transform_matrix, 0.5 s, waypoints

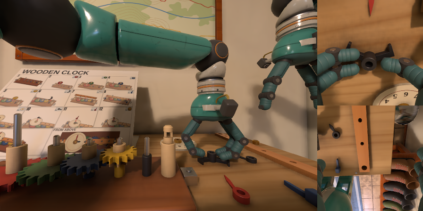R 405 -319 133, 0 0 -100, 0 -100 0, 126, tips 0 -75 145, 12 74 146, -12 74 146. L 435 -143 7, 0 0 -100, 19 98 0, 27, tips 0 22 129, 12 -21 130, -12 -22 130. Base. Camera 197 -6 123, 100 -6 2, -6 -100 0
right matrix: 1.000 -0.003 0.003 0.405 -0.003 -1.000 -0.001 -0.319 0.003 0.001 -1.000 0.133; gripper: 0.126; thumb: 0.000 -0.075 0.145; index: 0.012 0.074 0.146; middle: -0.012 0.074 0.146
left matrix: -0.982 0.187 0.001 0.435 0.187 0.982 -0.003 -0.143 -0.001 -0.003 -1.000 0.007; gripper: 0.027; thumb: 0.000 0.022 0.129; index: 0.012 -0.021 0.130; middle: -0.012 -0.022 0.130
base: 0.000 0.000 0.000

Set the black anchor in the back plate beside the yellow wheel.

right matrix: 1.000 -0.012 0.004 0.405 -0.012 -1.000 -0.001 -0.319 0.004 0.001 -1.000 0.133; thumb: 0.000 -0.076 0.145
left matrix: -0.982 0.187 0.001 0.435 0.187 0.982 0.008 -0.143 0.001 0.008 -1.000 0.008; gripper: 0.016; thumb: 0.000 0.018 0.129; index: 0.012 -0.016 0.130; middle: -0.012 -0.015 0.130
base: 0.000 -0.001 0.000
